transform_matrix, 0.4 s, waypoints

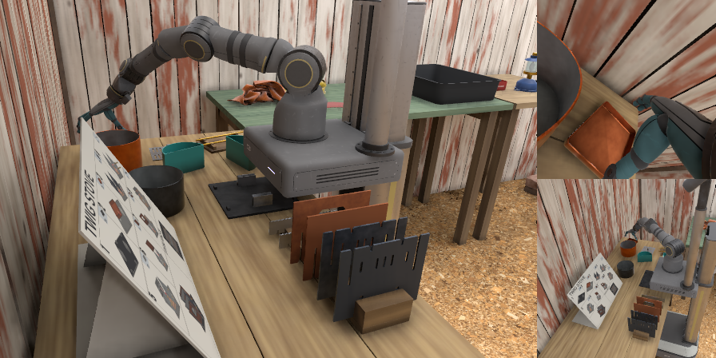R 517 -427 59, 0 0 -100, 95 -30 0, 81, tips 13 -28 92, 18 107 92, 3 108 93. Base. Camera 525 955 497, -34 -85 -41, -93 36 3
matrix: 0.299 0.954 0.003 0.517 0.954 -0.299 -0.004 -0.427 -0.002 0.004 -1.000 0.059; gripper: 0.081; thumb: 0.013 -0.028 0.092; index: 0.018 0.107 0.092; middle: 0.003 0.108 0.093
base: 0.000 0.000 0.000

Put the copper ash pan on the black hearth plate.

matrix: 0.291 0.957 0.003 0.521 0.957 -0.291 -0.003 -0.431 -0.002 0.004 -1.000 0.025
